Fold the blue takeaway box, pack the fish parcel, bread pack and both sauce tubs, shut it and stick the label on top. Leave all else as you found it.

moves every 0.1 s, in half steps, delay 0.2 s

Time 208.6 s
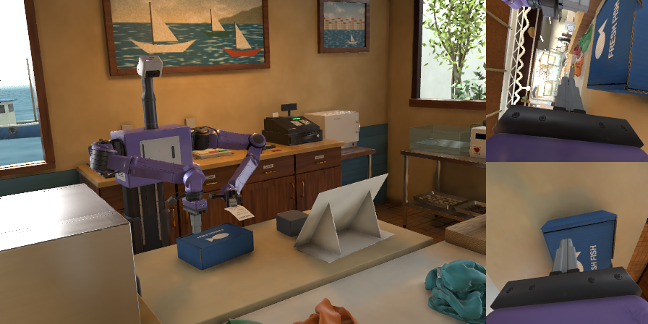C511 R450643651500600500437500578000e369570657 L481635697511500401500600500000e515590810

L384504429501494502500e473570378
L398514438
L420524452501496502500
L450522471
hold
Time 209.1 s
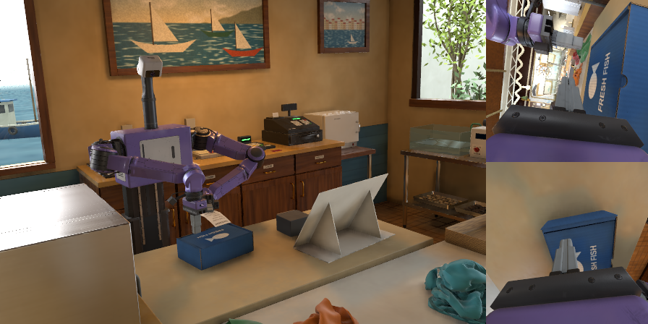C511 R450643650500600500437500578000e369570657 L458636683515500401500600500000e510603785

hold
hold
R530502522 L500532500
R562506542e560508523 L500560500
R586516559e585520535 L500576500
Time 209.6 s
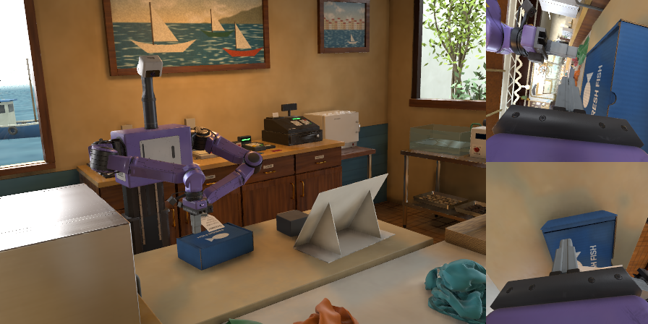C511 R451643651500600500437500578000e369570657 L455639681516500401500600500000e508606782

R587526560 L504564502
R569542550 L501540502
R543552534
R519548518
R508538507
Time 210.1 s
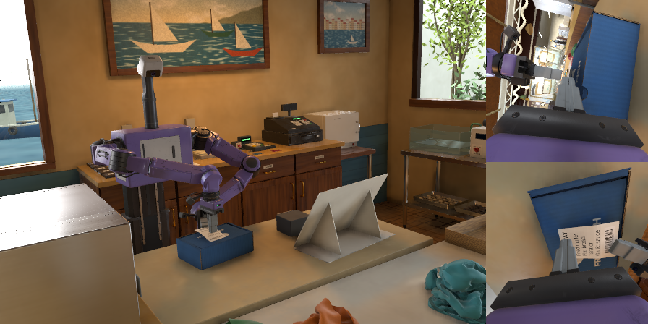C511 R467650662499600500437500578000e385575665 L455651681516500401500600500000e505611780

R503526500
R502518499
R500510500
L500500500499500498510
L500500503
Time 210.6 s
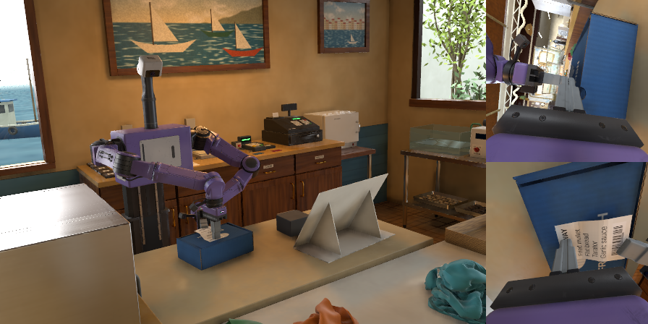C511 R468655663500600500437500578000e387577666 L455651681516501401500600500001e505611780

L499502508
L494502541
L489498573
R500498500 L488486587
R494490505 L490470577
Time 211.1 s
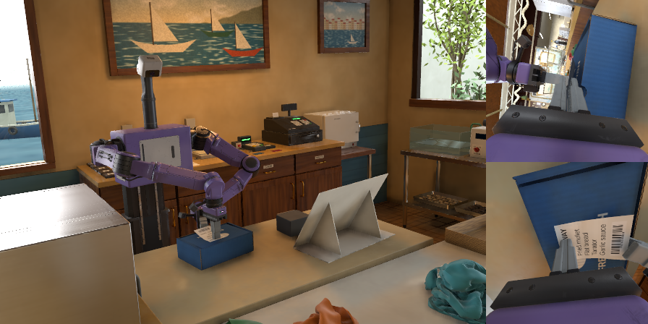C511 R468655663500600500437501578000e387577666 L454650688516500401500600500010e506611783

R474486531e475486482 L492458563
R453488553e459480474 L491458556e510490531
R455500552 L491468540e508492529
R472510533
R490516510
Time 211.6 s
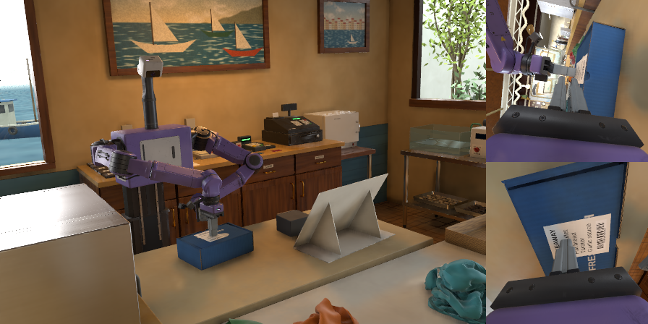C511 R461653670501600499437501578000e382575663 L452643700516500401500600500010e510608793

R500516503
R500502500
R495490507
R474486531e478488489
R454488555e466482484
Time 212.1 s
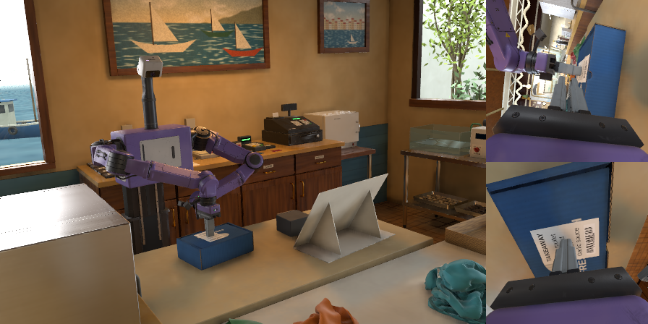C511 R461654671500600500437500578000e381575662 L452643701516500401500600500010e510608794

R457500552
R474512531
R490518510
R498518501
hold
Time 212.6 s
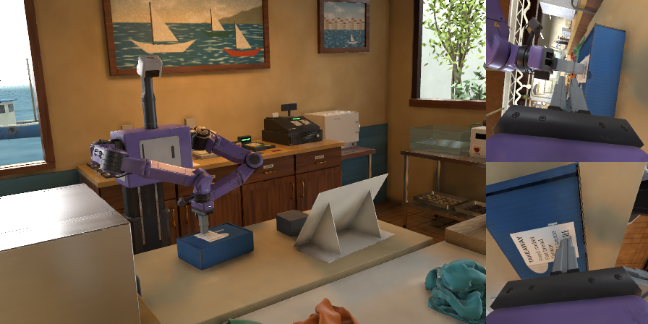C511 R455655679500600500437501578000e377573660 L452642701516500401500600500010e509608794

hold
hold
hold
R492472496501500502540 L512488508501500502540
R478438489501500502540 L522476518501500502540
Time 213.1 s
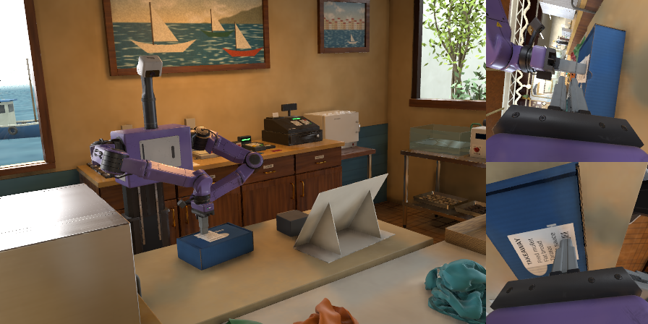C511 R455655679500600500437501578000e377573660 L452642701516500401500600500010e509608794

R457416476500500500540e444450481 L531466526500500500540
R435418468500500500540e421456476 L533462528499500498540
R420428459500500500540e409464476 L533462528499498498529
R416432457500500500521e405464481 L534462526
R419436457e407468487 L534462526
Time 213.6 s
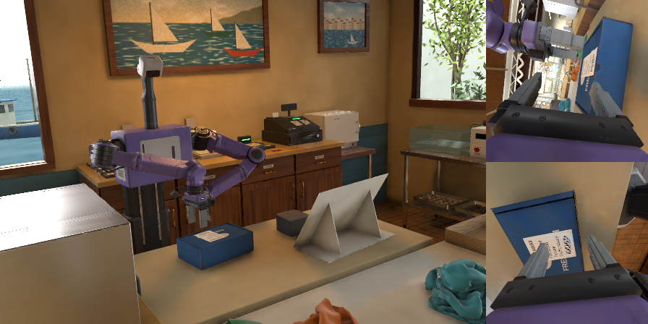C511 R445642674500600500437500578083e366565657 L458636706516500401500600500094e513601802

R426442462e417474493 L534464526
R449460475 L524476520
hold
hold
L502500499
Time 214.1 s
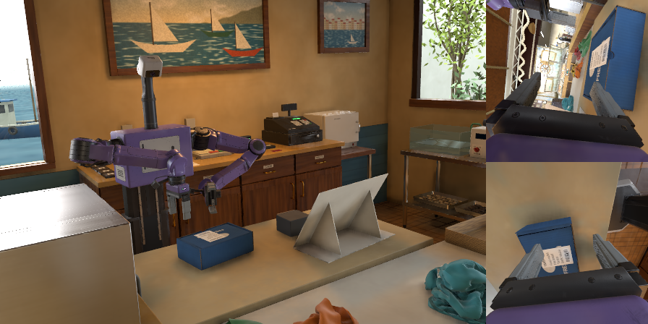C511 R432631667501600499437501578094e350560655 L463630710516500401500600500094e514594811

hold
hold
hold
hold
hold
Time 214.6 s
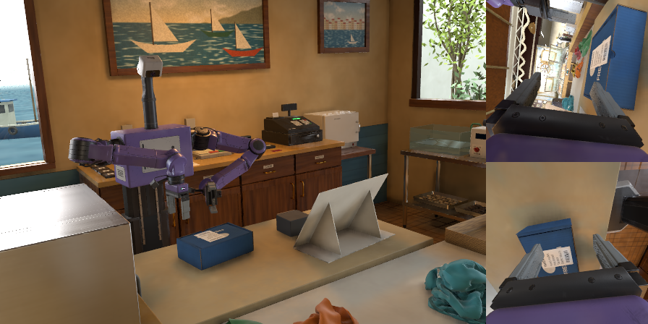C511 R432631667500600500437501578094e351560655 L463630710516500401500600500094e514594811

hold
hold
hold
hold
hold
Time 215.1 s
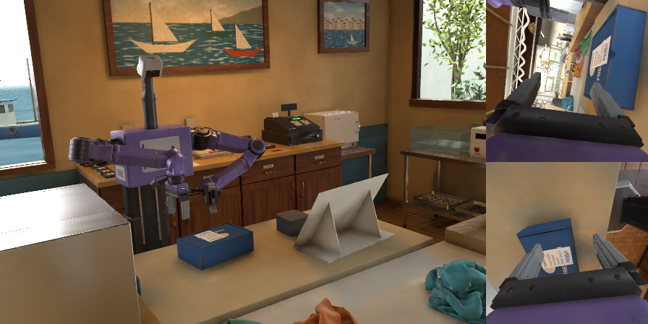C511 R432631667500600500437501578094e351560655 L463630710516500401500600500094e514594811

hold
hold
hold
hold
